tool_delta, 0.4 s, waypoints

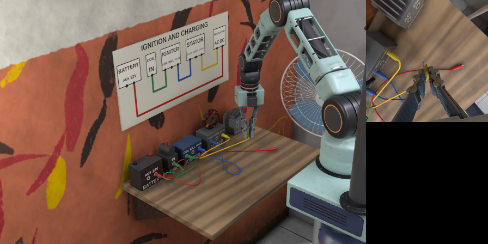R 199 913 1659, -2 100 -1, 99 2 16, 10. Base. Camera 986, -2 46 89, 100 5 0

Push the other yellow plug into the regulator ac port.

R552536514498500439490 B500500499
